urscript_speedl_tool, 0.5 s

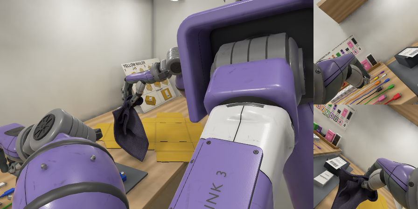R -95 234 821, -31 94 13, -87 -34 35, 0, tips 16 42 125, 21 58 126, 4 56 125, -13 49 121. L -293 259 439, -46 85 27, 73 53 -42, 0, tips 15 -41 123, 21 -51 125, 4 -49 125, -12 -51 122. Base. Camera 1214, 0 28 96, 100 0 0

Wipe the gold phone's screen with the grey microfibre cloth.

speedl(in_tool([0.067, -0.006, 0.003, 0.00, 0.01, -0.02]), a=5) # right
rq_move(255) # right
set_thumb([0.000, 0.000, 0.000]) # right
set_index([0.000, 0.000, 0.000]) # right
set_middle([0.000, 0.000, 0.000]) # right
set_ring([0.000, 0.000, 0.000]) # right
speedl(in_tool([0.000, 0.000, 0.000, 0.00, 0.00, 0.00]), a=5) # left
rq_move(255) # left
set_thumb([0.000, 0.000, 0.000]) # left
set_index([0.000, 0.000, 0.000]) # left
set_middle([0.000, 0.000, 0.000]) # left
set_ring([0.000, 0.000, 0.000]) # left
set_base([0.000, -0.001, 0.000])
